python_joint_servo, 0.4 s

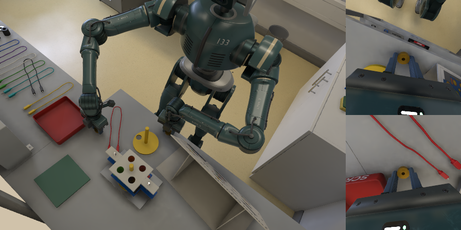R joints 74 40 -93 79 -100 74 -134, 521 -236 18, 0 0 -100, 8 100 0, 30. L joints 73 21 -102 110 69 -78 97, 335 26 16, -1 -1 -100, -8 100 -1, 31. Torso joints 405. Base. Camera 816 209 941, -52 -20 -83, -54 83 14
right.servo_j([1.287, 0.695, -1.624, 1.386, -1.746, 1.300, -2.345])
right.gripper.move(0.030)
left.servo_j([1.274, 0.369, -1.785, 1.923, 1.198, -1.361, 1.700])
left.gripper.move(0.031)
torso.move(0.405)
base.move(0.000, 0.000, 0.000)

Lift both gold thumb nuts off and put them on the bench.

right.servo_j([1.288, 0.695, -1.623, 1.387, -1.746, 1.300, -2.345])
right.gripper.move(0.054)
left.servo_j([1.274, 0.370, -1.785, 1.923, 1.198, -1.360, 1.699])
left.gripper.move(0.052)
